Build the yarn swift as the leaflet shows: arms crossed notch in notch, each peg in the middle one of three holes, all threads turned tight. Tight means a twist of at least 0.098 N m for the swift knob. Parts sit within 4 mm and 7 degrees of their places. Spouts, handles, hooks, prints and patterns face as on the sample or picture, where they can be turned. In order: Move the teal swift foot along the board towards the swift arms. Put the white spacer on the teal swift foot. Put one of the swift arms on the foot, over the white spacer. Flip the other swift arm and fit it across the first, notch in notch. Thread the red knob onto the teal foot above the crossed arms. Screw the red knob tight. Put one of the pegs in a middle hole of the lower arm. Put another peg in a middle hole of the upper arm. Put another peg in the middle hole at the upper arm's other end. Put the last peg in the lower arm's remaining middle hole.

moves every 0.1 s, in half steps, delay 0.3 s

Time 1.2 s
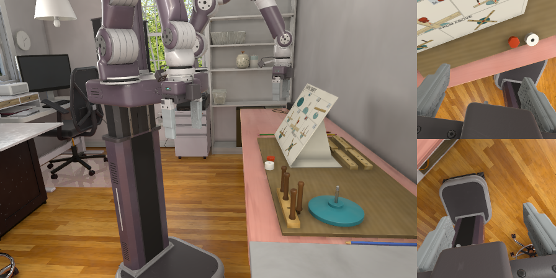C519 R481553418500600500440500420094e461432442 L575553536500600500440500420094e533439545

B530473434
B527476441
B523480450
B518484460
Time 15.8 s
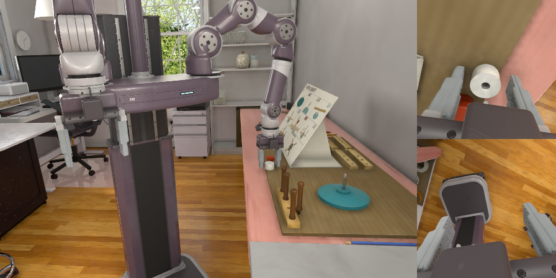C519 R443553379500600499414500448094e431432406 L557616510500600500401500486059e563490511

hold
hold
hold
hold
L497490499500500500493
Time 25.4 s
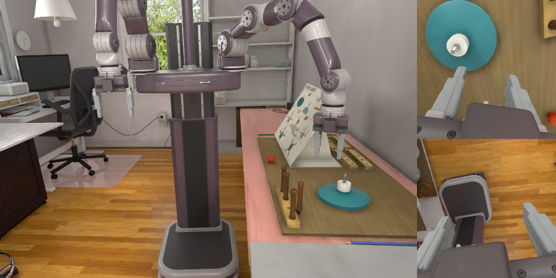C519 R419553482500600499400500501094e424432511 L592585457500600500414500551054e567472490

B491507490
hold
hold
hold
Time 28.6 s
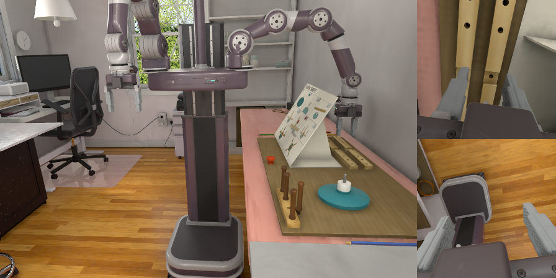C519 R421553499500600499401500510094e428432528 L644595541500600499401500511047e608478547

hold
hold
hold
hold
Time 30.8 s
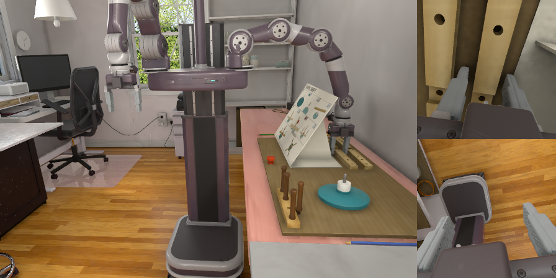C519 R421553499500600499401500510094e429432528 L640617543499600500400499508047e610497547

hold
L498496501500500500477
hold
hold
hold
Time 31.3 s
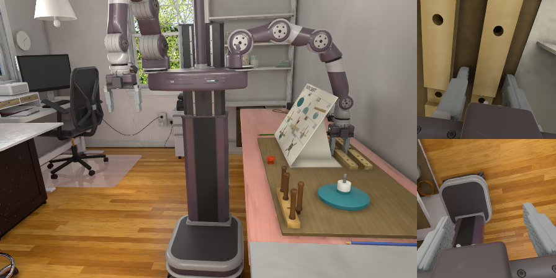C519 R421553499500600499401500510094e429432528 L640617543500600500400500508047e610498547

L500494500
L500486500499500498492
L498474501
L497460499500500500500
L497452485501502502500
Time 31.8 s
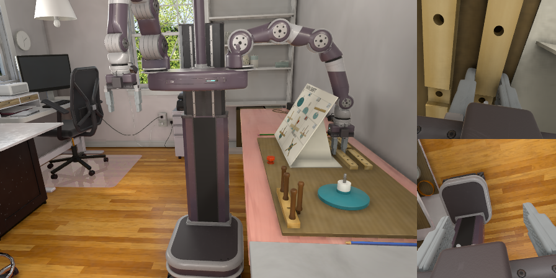C519 R421553499500600499401500510094e429432528 L640617543500600500400499508029e610497547

L501452464501506502500
L501458440500508500500
L501464416500512500500
L501468402500514500500
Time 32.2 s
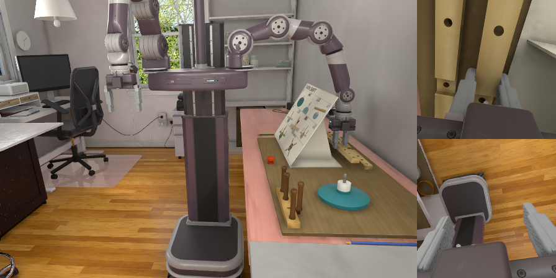C519 R421553499500600499401500510094e429432528 L640608540500600500400500509029e609490546

L500468397500514500500
L493468397497516499500
L484472401497516499500
L470474405498514501500
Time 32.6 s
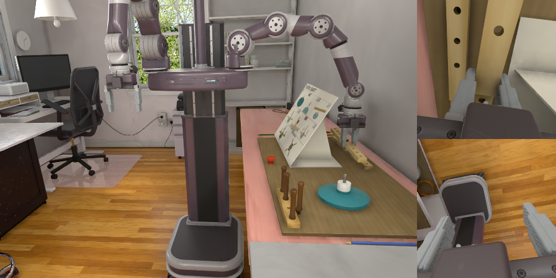C519 R421553499500600499401500510094e429432528 L641601521500600501402500518029e606485534

L455476408500514500500
L447476410500516500500
L442476411498516501500
L444476413498514501500
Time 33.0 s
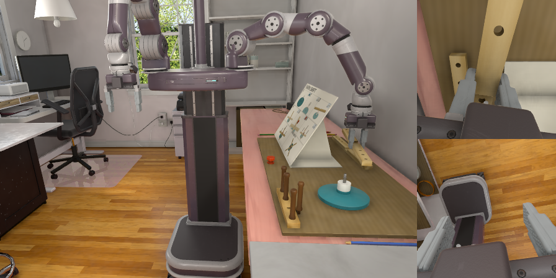C519 R421553499500600500401500510094e429432528 L637595500500600501404500529029e600483521

L442478414498514501500
L442478414498516501500
L441480417499514498500
L433486422499514498500
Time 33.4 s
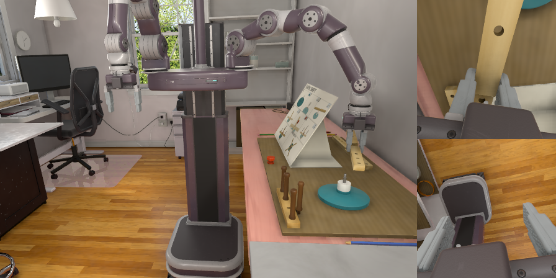C519 R421553499500600500401500510094e429432528 L625591480500600501408500539029e592480510

L422494431498516501500
L418500439498516501500
L416504444498514501500
L429504456500510500500
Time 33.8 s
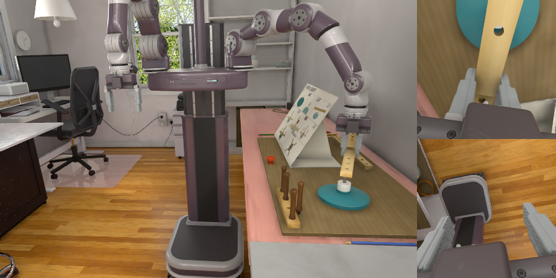C519 R421553499500600500401500510094e429432528 L611588461501600501413501549029e581480499

L450502470500508500500
L471500485
L491498497498502501500
L498498501
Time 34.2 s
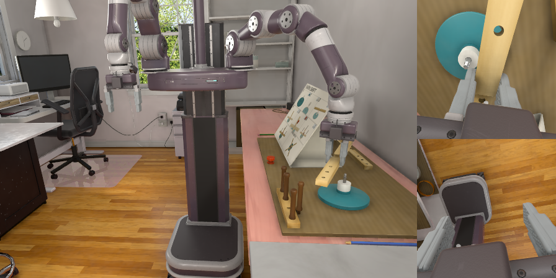C519 R421553499500600500401500510094e429432528 L595589450501600501418501557029e571481492

hold
hold
L504498495
L510498489
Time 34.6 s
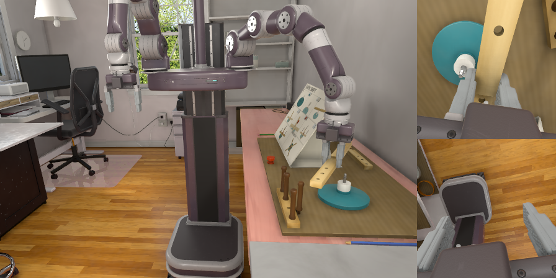C519 R421553499500600499401500510094e429432528 L593590448500600500419500559029e569482491

L517500479
L524506470
L522508471
L516510480
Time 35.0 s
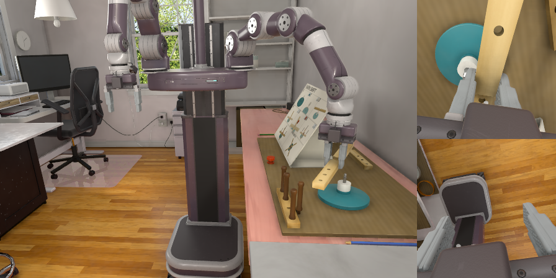C519 R421553499500600500401500510094e429432528 L594590446500600500419500559029e569484490

L506512491
L502516499
L499516503
L499514503
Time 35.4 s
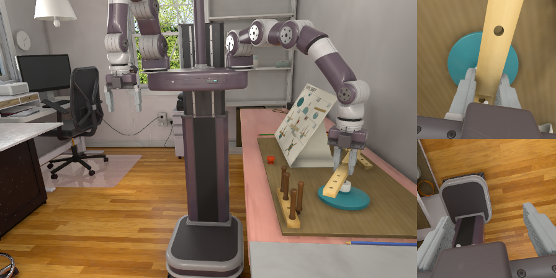C519 R421553499500600500401500510094e429432528 L599592441500600500419500559029e571493489

L497516502
L498516501
L498516501
L499514503
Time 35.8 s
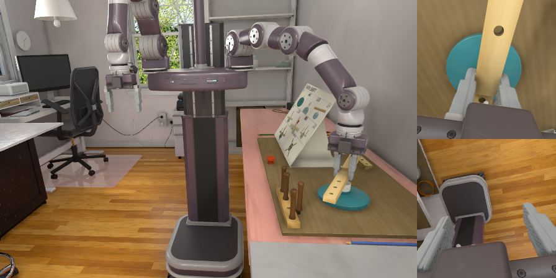C519 R421553499500600500401500510094e429432528 L599597441500600500419500559029e571498489

L498514504
L497514502
L498510501
L498504501
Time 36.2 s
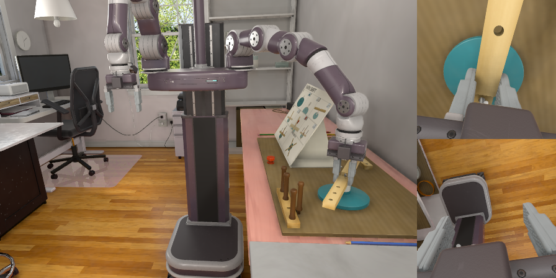C519 R421553499500600500401500510094e429432528 L599601441501600500419500559029e571502489

hold
hold
L499500503500498500523
hold
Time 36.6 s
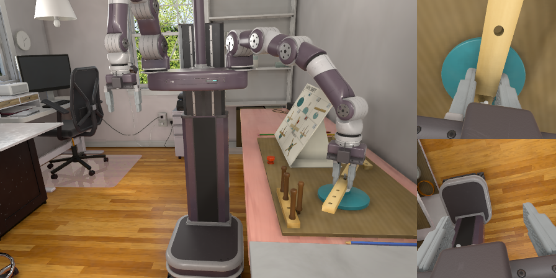C519 R421553499500600500401500510094e429432528 L599603440501600500419501559029e571505490

hold
L498496501
L498492501
L498482501
L499468506
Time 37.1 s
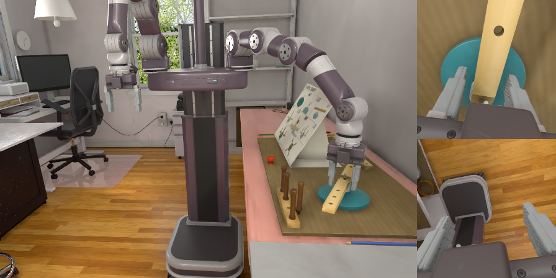C519 R421553499500600500401500510094e429432528 L599603441501600500419500558052e570506490

L501452509
L512452523500498500500
L527462545500494500500
L541476567501490502500
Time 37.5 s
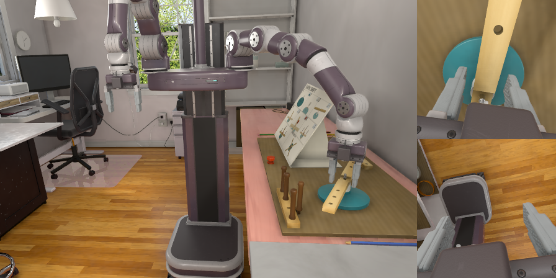C519 R421553499500600500401500510094e429432528 L599600441501600500419501558052e571502489

L552490583501488502500
L557498592500488500500
L560500592502488499500
L560500592502486499500
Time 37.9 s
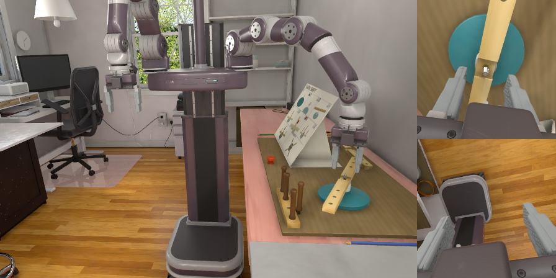C519 R421553499500600500401500510094e429432528 L604592449501600500416501555052e575489493

L558500593502486499500
L559498595502486499500
Re501500502 L560498592500486500500e548488548
L556500595500486500500
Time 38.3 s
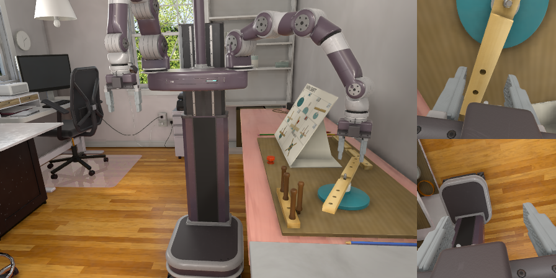C519 R421553499500600500401500510094e429432528 L617593469500600500411500546052e585483502

L556498595502486499500
L555498596502488499500
L550500596502488499500
L545504599502486499500
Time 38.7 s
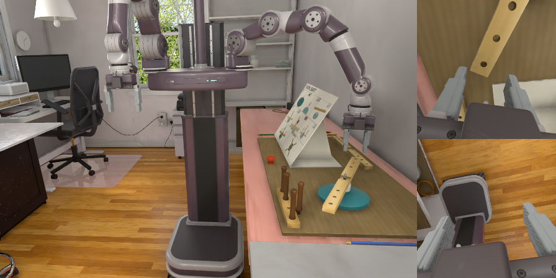C519 R421553499500600499401500510094e429432528 L630593489500600499407500536052e596480514

L542508602502486499500
L540512603502486499500
L539514601502486499500
L537514598502488499500
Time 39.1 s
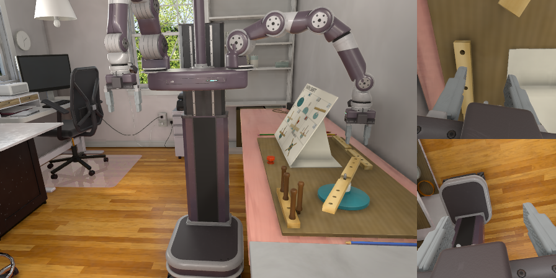C519 R421553499500600500401500510094e429432528 L642594511500600500404500527052e603481527

L536512596502488499500
L530510580500490500500
L521506555499492498500
L511504531
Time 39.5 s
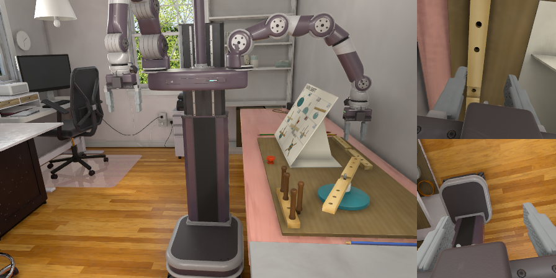C519 R421553499500600499401500510094e429432528 L650597533500600500401500517052e609484541

R497500499 L503500512502498499500
hold
hold
hold
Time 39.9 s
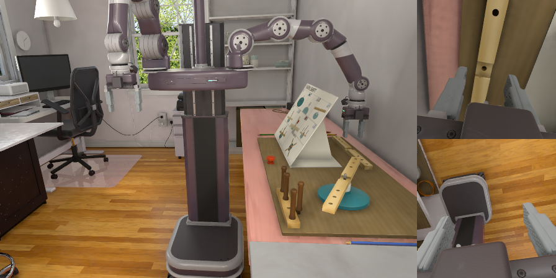C519 R421553499500600499401500510094e429432528 L655599546500600500401500511052e611488550

L498506497
L497518492
L497532488
L496542483
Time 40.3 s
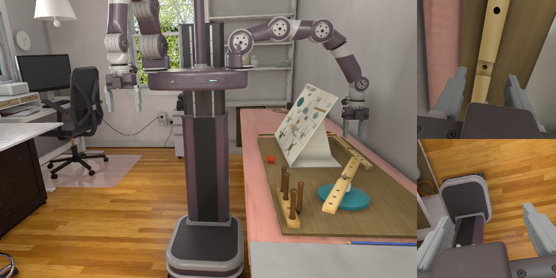C519 R421553499500600499401500510094e429433528 L655599546500600500401500511052e611488550

L499546487
L499544491
L498538497
L497532499
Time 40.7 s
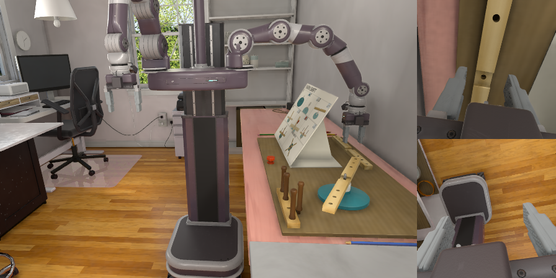C519 R421553499500600499401500510094e429433528 L655606543500600501401500511052e611495548

L498524501
L498514501
L500504500
L498500501
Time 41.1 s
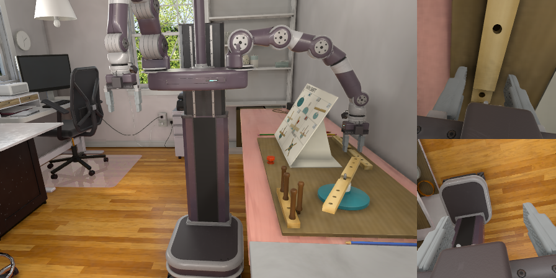C519 R421553499500600499401500510094e429433528 L655615542500600501401500511052e611504547

hold
hold
R498500501500500500462 L498498501500500500472
hold
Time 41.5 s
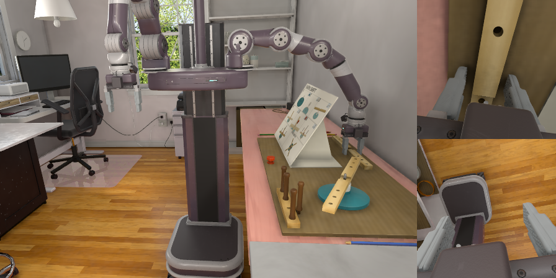C519 R421553499500600499401500510094e429433528 L655617542500600500401500511052e611507547

hold
hold
hold
L500498500500500500492
hold
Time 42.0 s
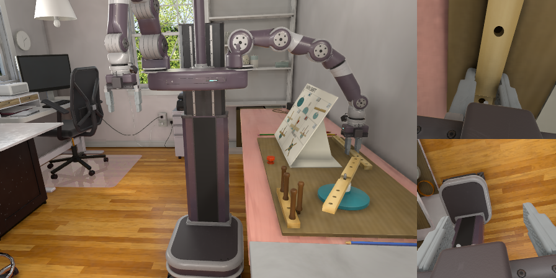C519 R421553499500600500401500510094e429433528 L655617542500600501401500511029e611507547

hold
L498496501
R498500501497498499500 L498490501
R498500501496494500500 L498480501
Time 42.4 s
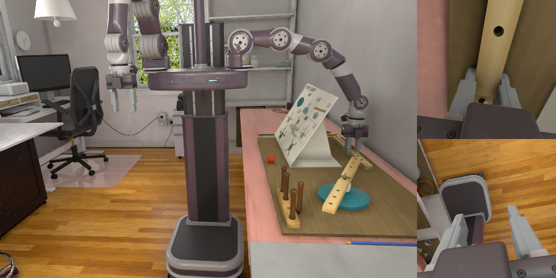C519 R421553499500600500401500510056e429433528 L655617542500600500401500511029e611507547

R500502500492490503500 L497464502
R501504497488486503500 L497448502501500497500
R501504497486484504500 L494432502500498493500
R500504500486484504500 L492420503498496489500
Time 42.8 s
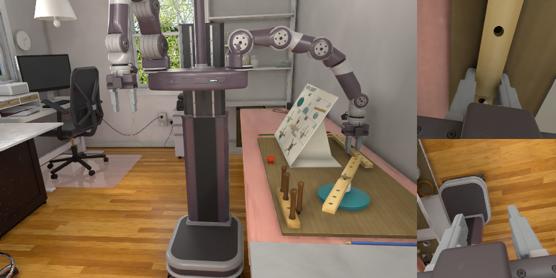C519 R421553499499600497400499507056e429432528 L655615542500600500401500511029e611505547

R501504497486482504500 L490406507496496483500
R502506499486482504500 L488394508496494479500
R502506499487482506500e503500493 L487390506496494476500e480436506
R501504497487482506500 L487390506496494476500
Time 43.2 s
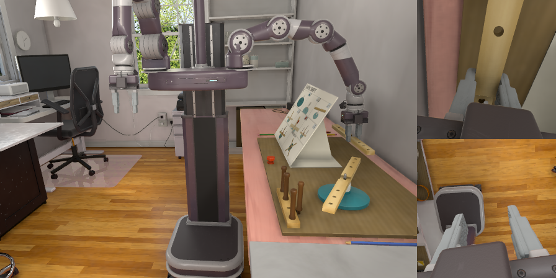C519 R422554498497599487400496495056e429432530 L654600542507600499401507509029e610489547

R501504497485484507500 L485388507495492474500
R502504499485484507500 L485388507494492476500
R502504499487482506500 L488390508494494476500
R502504499488482508500 L489390509494494476500
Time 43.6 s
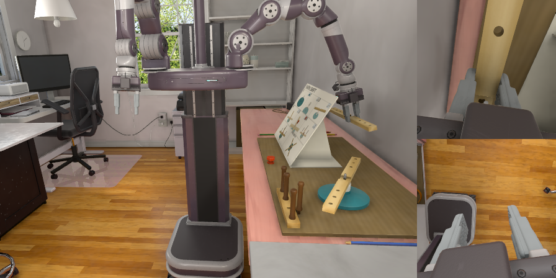C519 R423556497494597477402490482056e430433529 L652576543526596497404526503029e602465549

R502504499488484508500 L487390509495492477500
R503504498487484506500 L485390507494494476500
R504504500489482502500 L485392503494494476500
R504504500492480498500 L481398496491494475500
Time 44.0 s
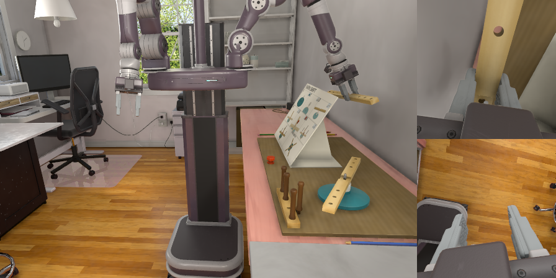C519 R423557497492594466406482471056e430434529 L649553545544590494410544496029e588445552

R504506500495480496500 L468410476486496475500
R506506498496480493500 L453424454481498479500
R507506500497480492500 L444438439476500482500
R507506500497478492500 L437444429473502484500
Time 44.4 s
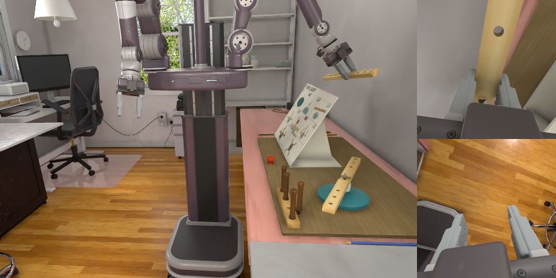C519 R425558497496591459411478460056e429436528 L645530544561579491420560489029e570431554

R507504500495478492500 L435448425470506493500
R509504499495480492500 L436452427468508502500
R513498499495480492500 L439456432468510509500
R516492495495480492500 L442460435467512515500
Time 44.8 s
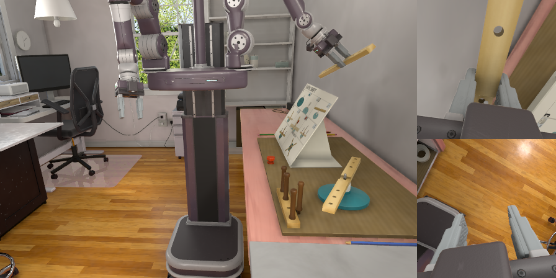C519 R427559496508590457418482446056e425438526 L633517530570568478429566477029e553424554

R521488491495480492500 L445464440470514520500
R524484489496480491500 L448466441472514523500
R525482486495480489500 L447466444473512525500
R523482488493480490500 L445466445474512526500
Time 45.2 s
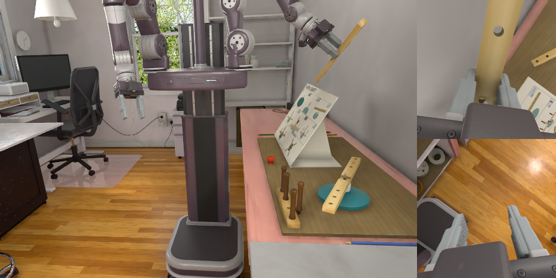C519 R430559495520587456426484435056e420439525 L620508516563565458422554467029e541420556

R523482488493480490500 L445466445475514528500e479498509
R524480489493480490500 L445464448478514529500e479504509
R524480489493480490500 L446464449481512529500
R524480489493480490500 L447464451482512531500
